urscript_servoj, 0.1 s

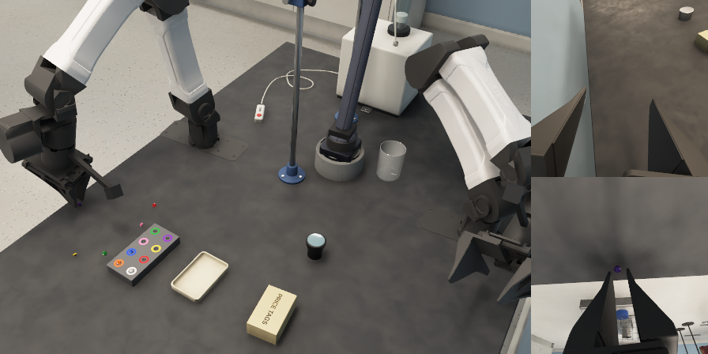R joints -16 11 116 48 108 69, 354 -398 17, 0 -32 -95, 100 7 -2, 18. L joints -52 -59 173 23 34 118, 282 318 111, 89 -21 -41, -36 -87 -33, 75. Camera 846 270 732, -67 -35 -66, -47 88 1
servoj([-0.2814, 0.1876, 2.0226, 0.8344, 1.8788, 1.2024]) # right
rq_move(195) # right
servoj([-0.9020, -1.0300, 3.0149, 0.3996, 0.5999, 2.0540]) # left
rq_move(0) # left

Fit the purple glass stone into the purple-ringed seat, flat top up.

servoj([-0.2814, 0.1915, 2.0226, 0.8358, 1.8788, 1.2024]) # right
